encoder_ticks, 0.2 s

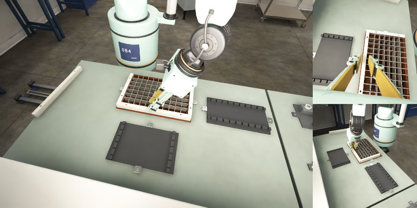R joints -37 42 125 -36 35 -19, 524 232 68, 0 -42 -91, -100 1 0, 30. Torso joints 198. Camera 909 310 581, -60 -10 -79, -20 98 3
1627,2523,3466,1640,2443,1832,30,198

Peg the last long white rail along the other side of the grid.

1664,2502,3478,1672,2456,1836,30,198
